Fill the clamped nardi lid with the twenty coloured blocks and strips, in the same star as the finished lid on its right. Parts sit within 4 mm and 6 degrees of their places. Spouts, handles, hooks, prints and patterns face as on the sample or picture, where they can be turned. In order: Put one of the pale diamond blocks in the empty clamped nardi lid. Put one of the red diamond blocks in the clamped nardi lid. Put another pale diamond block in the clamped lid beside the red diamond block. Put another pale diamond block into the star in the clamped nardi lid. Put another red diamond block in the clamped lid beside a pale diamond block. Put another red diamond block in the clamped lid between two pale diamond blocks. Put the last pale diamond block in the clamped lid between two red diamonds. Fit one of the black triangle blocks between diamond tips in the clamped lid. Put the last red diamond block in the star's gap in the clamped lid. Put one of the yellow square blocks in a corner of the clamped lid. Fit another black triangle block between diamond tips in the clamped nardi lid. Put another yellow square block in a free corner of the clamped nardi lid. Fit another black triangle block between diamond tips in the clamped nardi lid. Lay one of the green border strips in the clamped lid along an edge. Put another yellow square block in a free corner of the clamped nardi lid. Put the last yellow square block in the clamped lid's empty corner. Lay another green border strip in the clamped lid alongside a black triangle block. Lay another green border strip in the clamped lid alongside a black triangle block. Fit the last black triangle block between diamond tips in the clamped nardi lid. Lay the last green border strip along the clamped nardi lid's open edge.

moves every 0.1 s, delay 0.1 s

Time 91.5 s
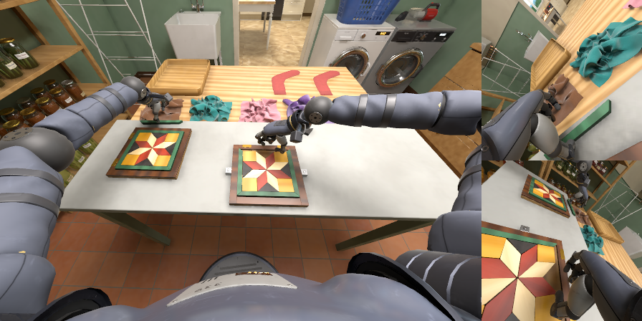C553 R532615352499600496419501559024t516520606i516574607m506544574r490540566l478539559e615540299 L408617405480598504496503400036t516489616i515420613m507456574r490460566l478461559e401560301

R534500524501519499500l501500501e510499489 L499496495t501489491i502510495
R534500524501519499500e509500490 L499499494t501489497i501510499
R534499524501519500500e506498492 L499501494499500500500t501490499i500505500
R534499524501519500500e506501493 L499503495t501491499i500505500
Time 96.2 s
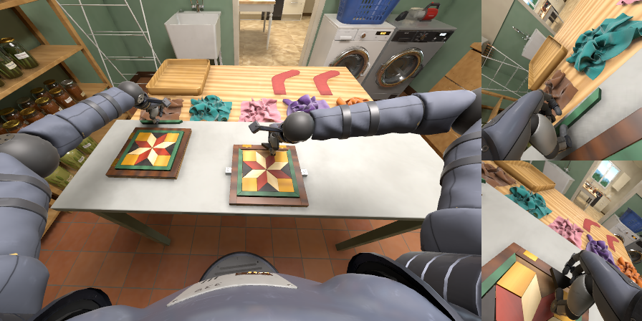C553 R526615349493600501503499600018t517524607i517568608m507545563r490542556l478541551e605542308 L407621399480598502496501400010t518471607i518435608m506457575r490460566l479461560e396561297

R492505494
hold
hold
hold
R500502500 L500503500499497501500
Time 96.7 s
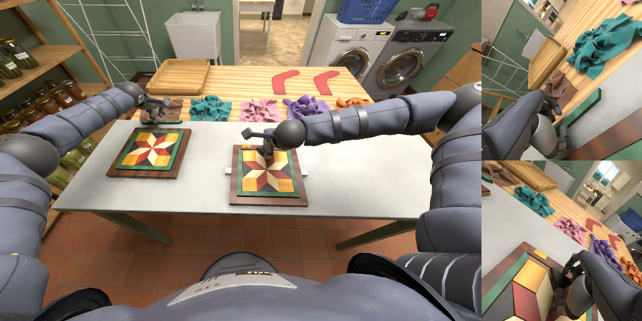C553 R524616347493600501503499600018t517524607i517568608m507545563r490543556l478542550e603543310 L407621399480598501496501400010t518471607i518435608m506457575r490460566l479461560e396561297

R500505500501500500500 L501506500499495501500
R501508500 L501508500
R501508499 L500507500t499495500i500504500
R500506498 L500505499i500505500
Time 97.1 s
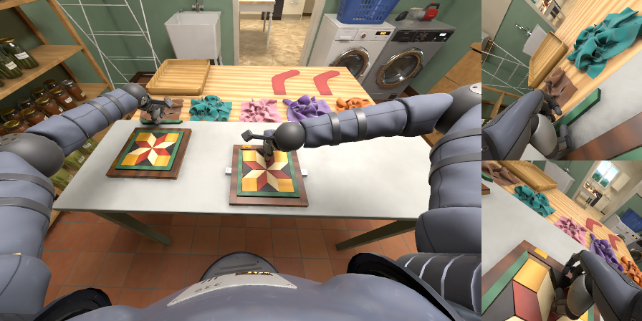C553 R524618347493600502503499600018t517524607i517568608m507545563r490543556l478542550e603544310 L407623399479598500500500400010t518471607i518435608m506457575r490460566l479461560e398562298

R499503498 L500502500
R500502498 L500501500i500505500
R500501498t500505498i501494498 Lt500503500i500501500
R500501499t500502499i500498499 Lt501501498i501502498m500500499r500500499l500500499
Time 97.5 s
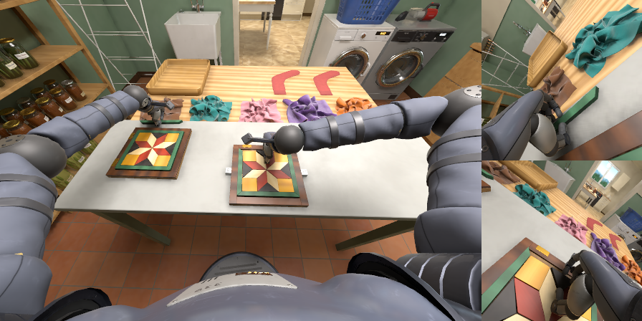C553 R524620346493600502503498600018t517524607i517568608m507545563r490543556l478542550e603546310 L407624399479598500500500400003t517466607i518440609m506457575r490460566l479461560e398563298

R500501499t500499500i500501500 L500500500t501499498i501503498m500500497r500500497l500500497
Rt500497500i500502500 L500496500l501500497
R500499500t500496500i500504500 L500491499t500497499i500504499m500500497r500500497
R500496500t499496500i499505500m500499504r500499502l500499501 L503487498t500496498i500505498m500500497r500500497l501499498
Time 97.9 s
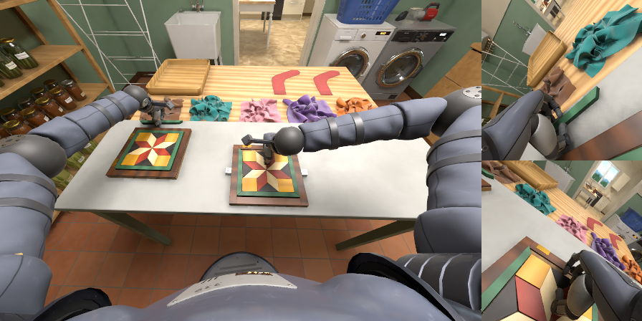C553 R524620346493600502503498600019t517523607i517569608m507545563r490543556l478542550e603546310 L407624399479598500500500400004t518467606i519441607m506456572r490460564l478461557e398563298

R500492500i499504500m500499506r500498506l501498505 L507485497t500495498i501506498m500500497r500500497l500500498
R503487500t498491505i498511506m500500506r500498504l500498504 L516483494500500499500i501507497m500500497r500500497l500500498e495488497
R508484500t499488512i499516516m500500506r500497504l501498506 L525483490t500494497m500500497r500500497l500500498
R516484500t499487516i499514515m500500505r500498504 L536483486m500500497l501499498
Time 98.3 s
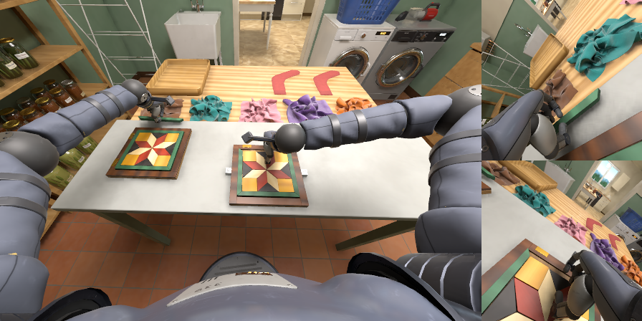C553 R525616346493600502503498600031t516516609i515579612m507544569r490541560l478540555e605544308 L412617397480598500500500400003t518467607i518441608m506456568r490460560l479461555e396558297

R525484501500500499500t500492511m500499504l501500504e522489481 L543484483
R534484501l500500502e529490473 L548489481500501499500m500500497r500499498l500499498
R542483501m500500501r500500502e533494465 L550496480
R546482501499500499500t500499501l500500501 L551499480e509496506
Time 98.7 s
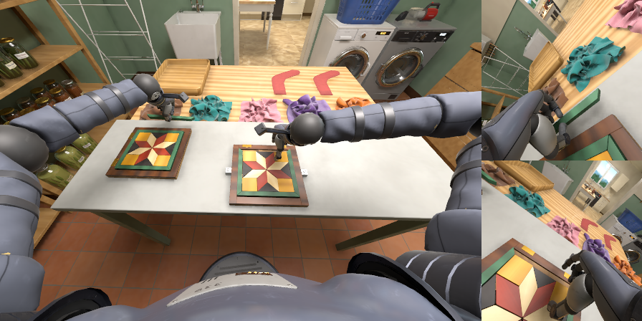C553 R534610347493600502503498600046t515505623i515590624m507543573r490539564l479539559e613540301 L428612391481598500500500400003t518467607i518441608m506456565r490460559l479460553e395556297

R549482501r500501501 L552499481499500499500m500499498r499499499l500499499e513498508
R549482502500500499500r500501501e530506456 L552500481e516499511
R550482502500500498500t500499500 L551501480499501499500e518501511
R549481502 L550500480500501499500r500499499e520500512
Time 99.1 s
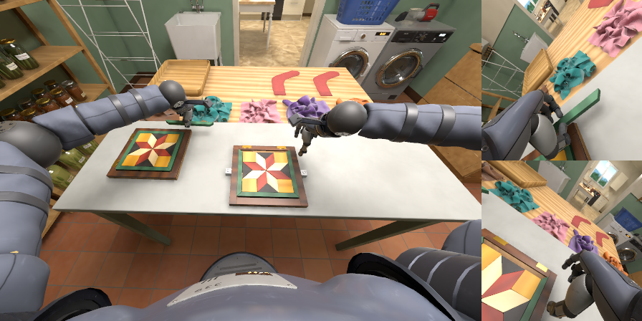C553 R555603347494600501503499600047t515505624i515589624m507544574r490540565l478539559e627541283 L449612383482598500499500400004t518467607i518441608m506456563r490459557l478458551e401556301

R549481502 L550500480e521500511
R549488502499500498500 L550501480499500499500e525502512
R550494502 L551499481e528502512
R549499502 L551501480500501499500e530502512
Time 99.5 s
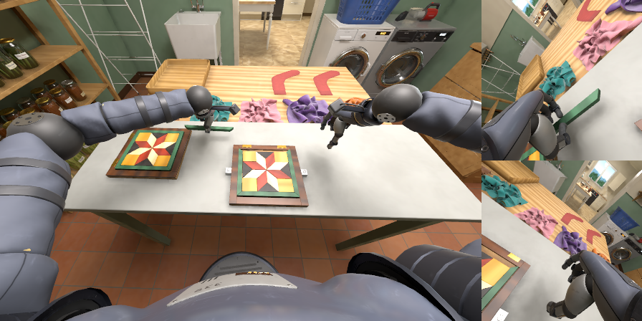C553 R576596348496600501503499600048t515504624i515589624m507544574r490540566l478539560e635546266 L471612374483599500499500400004t518467607i518441608m506455562r490458556l478458551e410556306

R549499502500500499500 L551500480500501499500e532501511
R549500502500500498500 L551499480e535502510
R549499502 L551499480500501499500e537500509
R545500502 L551500480500501499500
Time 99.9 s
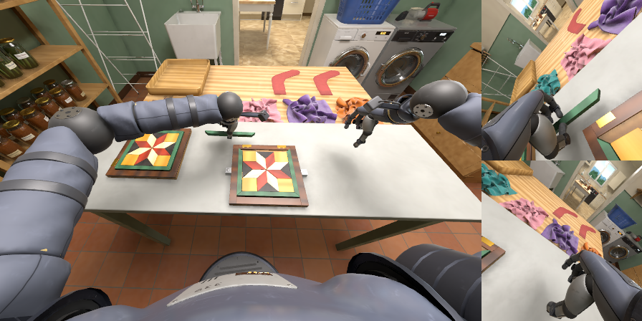C553 R597595349498600500503500600048t515504624i515589624m507544574r490540566l478539560e638551254 L493612366484599500498500400004t518467607i518441608m506455562r490458556l478458551e424556311

R540500501500500499500 L550500481
R530500501 L546502482500500499500
R520499501500500499500 L540505484
R509499501 L530507488500501499500
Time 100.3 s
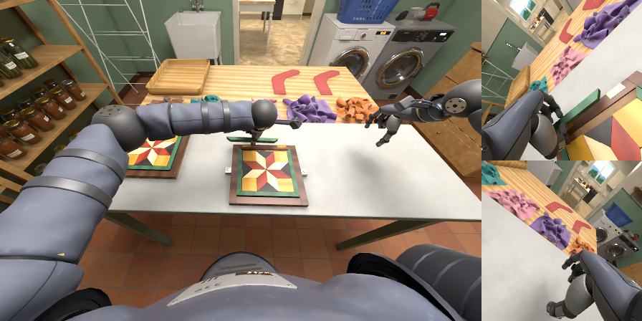C553 R614595349499600500503500600048t515504624i515589624m507544574r490540566l478539560e638554248 L514612357485599500497500400004t518467607i518441608m506455562r490458556l478458551e441557313

R503500500 L520508492e519514498
L510505496500500499500e510514498
hold
hold
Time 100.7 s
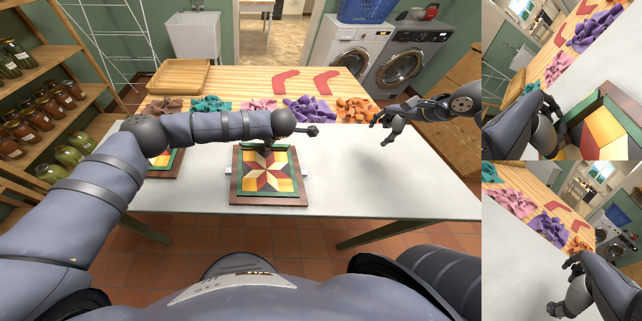C553 R617595349499600500502500600048t515504624i515589624m507544574r490540566l478539560e638554248 L524615353486599500496500400004t518467607i518441608m506455562r490458556l478458551e450562312

hold
hold
L499507500499501498500
L499513500497502496500
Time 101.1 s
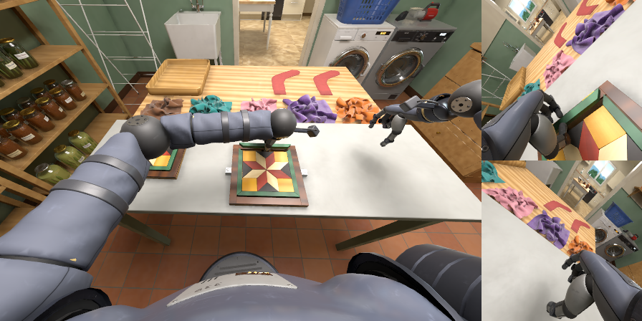C553 R617595349499600500503500600048t515504624i515589624m507544574r490540566l478539560e638554248 L524615354487599501496500400004t518467607i518441608m506455562r490458556l478458551e450562312

L498512498
L499506496
L500504496
L500505498t500495498i501506497r500499500
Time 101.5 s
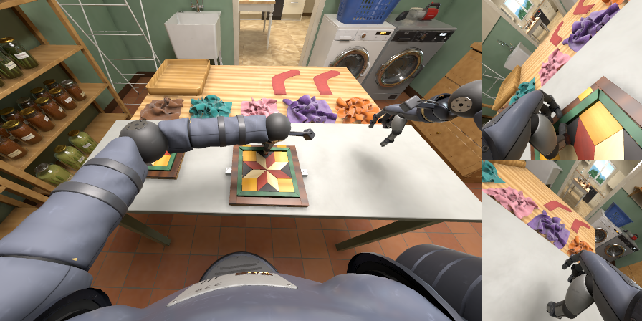C553 R617595349499600500503500600048t515504624i515589624m507544574r490540566l478539560e638554248 L524619352490600498495498400004t518467607i518441608m506455562r490458556l478458551e447566312

L500504500t500498499i500502499
Lt500501500i500499500r500501500
Lt500502500i500498500r500501500
Lt500504501i499496500
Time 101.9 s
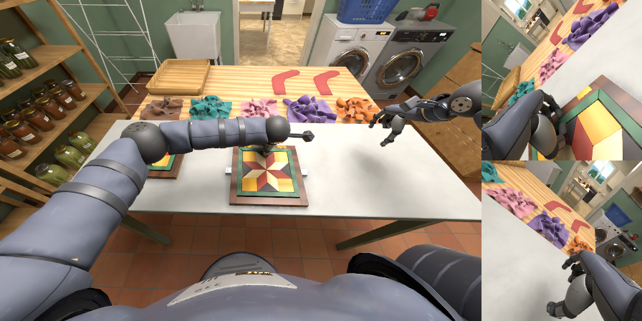C553 R617595349499600500503500600048t515504624i515589624m507544574r490540566l478539560e638554248 L524620352490599498495498400005t517468607i518441608m506455562r490458556l478458551e447566312

Lt500503500i499494500m500501503r500501502l500501502
Lm500501504r500500503l500502502
Lr500501502
Lm500500505r500500503l501501504
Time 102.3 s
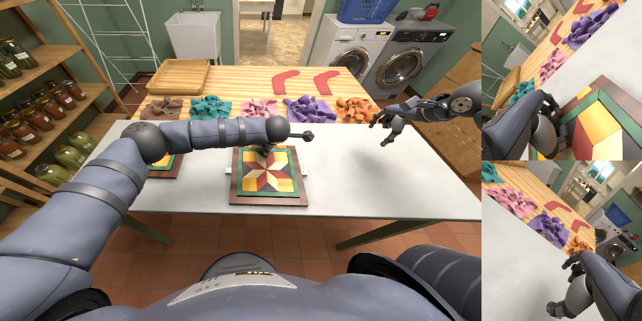C553 R617595349499600500503500600048t515504624i515589624m507544574r490540566l478539560e638554248 L524620352490599498495498400010t517471607i517435608m506456565r490459559l478460553e447566312

Lm500500506r500500504
L500499500i500501500m500500506r500500504
L500496500m500500504r500499503l500500502
L499492500t500504500i500496500m500500503r500500502l500500502
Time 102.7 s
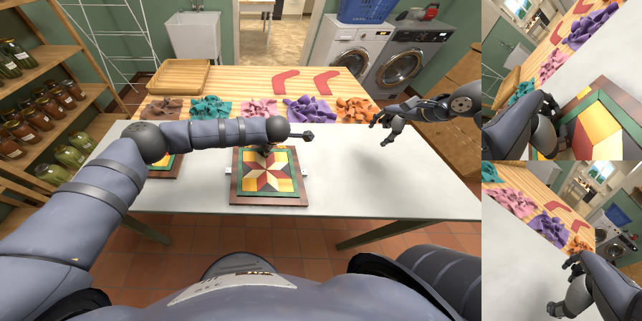C553 R617595349499600500503500600048t515504624i515589624m507544574r490540566l478539560e638554248 L524620352490599498495498400010t518471607i517435608m506457572r490459563l479460556e447566312

L496488499t499511500i499488499r500500502
L492485498t497515507i497480510l500500502
L484483496500500499500t498517514i498480516r500501501
L475483494500499499500t499516516r500501501
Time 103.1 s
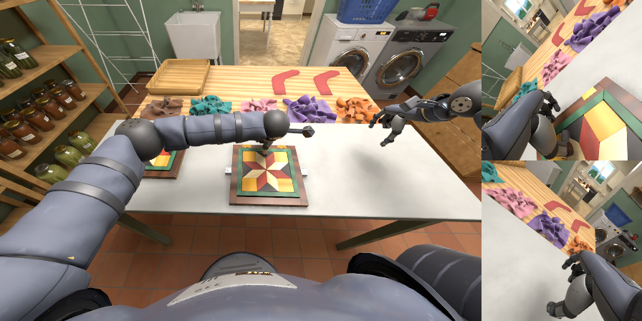C553 R617595349499600500503500600048t515504624i515589624m507544574r490540566l478539560e638554248 L521615352490600498495498400030t516483610i515420614m506457574r490459565l478460559e445564312

L464483491500498499500r500501501e464490499
L456483489500498499500t500505504e456491496
L452483489500498499500e450492492
L449482488500497498500e449492488
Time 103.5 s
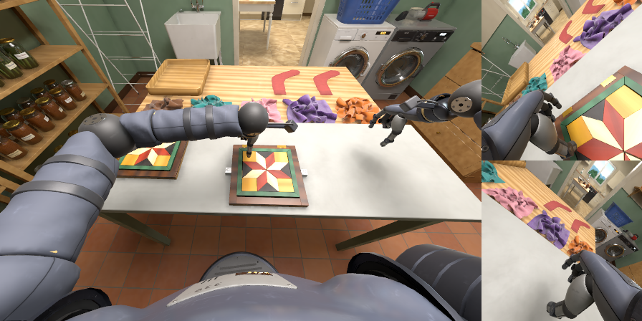C553 R617595349499600500503500600048t515504624i515589624m507544574r490540566l478539560e638554248 L503607347493600499498499400047t516496624i515411624m506457574r490460566l478460559e425560311

L449481488e450491485
L449481488500498499500e450491481
L449482488500497499500e453492478
L449482488500497499500e453492474
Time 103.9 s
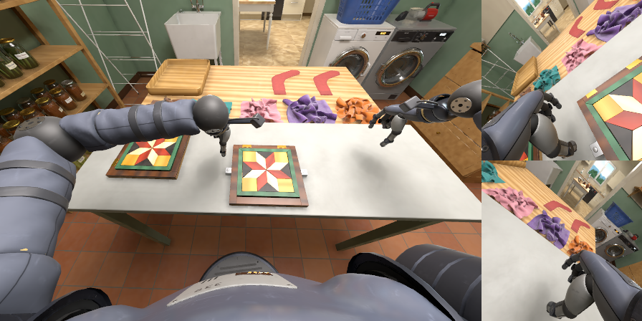C553 R617595349499600500503500600048t515504624i515589624m507544574r490540566l478539560e638555248 L484600343495600499501499400047t515496624i515411624m506457574r490460566l478460559e409558305

L449488487499498499500e455496470
L448493488500498499500e456498465
L448498488500497499500e457499461
L449499487500497499500e459498457
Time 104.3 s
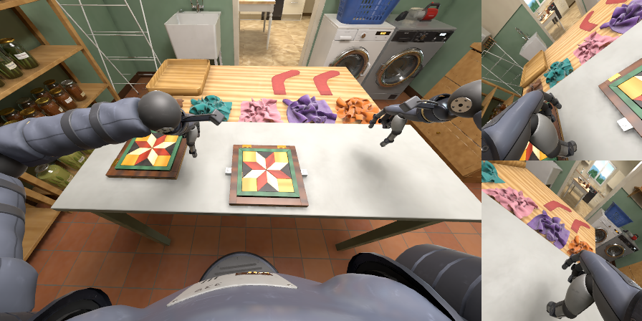C553 R617595349499600500503500600048t515504624i515589624m507544574r490540566l478539560e638554248 L462595338497600500504500400047t515496624i515411624m506457574r490460566l478460559e389556293

L449500487500497499500
L450500488500498499500
L453500489500498499500
L459500490500498499500
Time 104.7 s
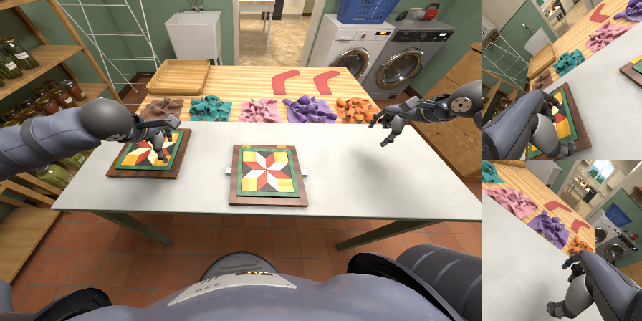C553 R617595349499600500503500600048t515504624i515589624m507544574r490540566l478539560e638554248 L440595333499600500508500400047t515496624i515411624m506457574r490460566l478460559e373555273

L469500493500498499500
L479500495
L489500498
hold
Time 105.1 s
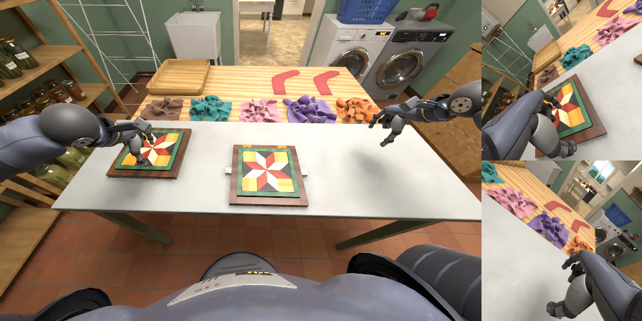C553 R617595349499600500503500600048t515504624i515589624m507544574r490540566l478539560e638554248 L429595330500600500510500401047t515496624i515411624m506457574r490460566l478460559e366555258

L500500500
hold
hold
hold
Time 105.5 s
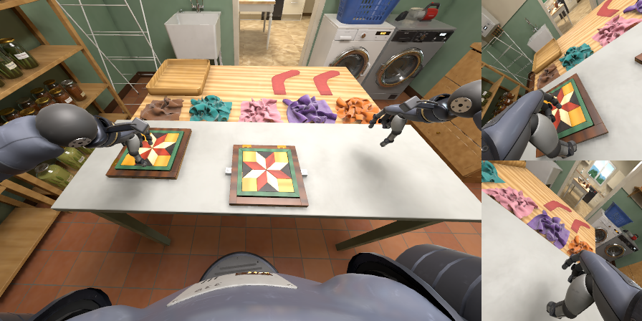C553 R617595349499600500503500600048t515504624i515589624m507544574r490540566l478539560e638554248 L428595330500600500510500401047t515496624i515411624m506457574r490460566l478460559e366555257

hold
hold
hold
hold
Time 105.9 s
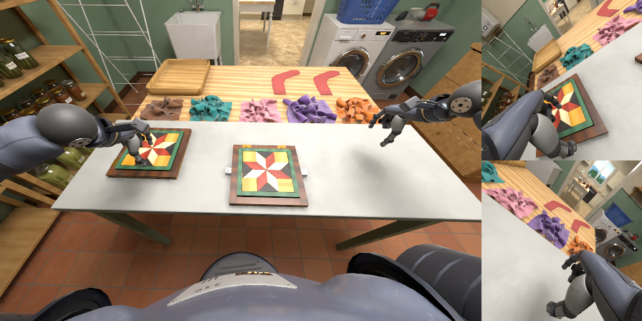C553 R617595349499600500503500600048t515504624i515589624m507544574r490540566l478539560e638554248 L428595330500600500510500401047t515496624i515411624m506457574r490460566l478460559e366555257

hold
hold
hold
hold
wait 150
done
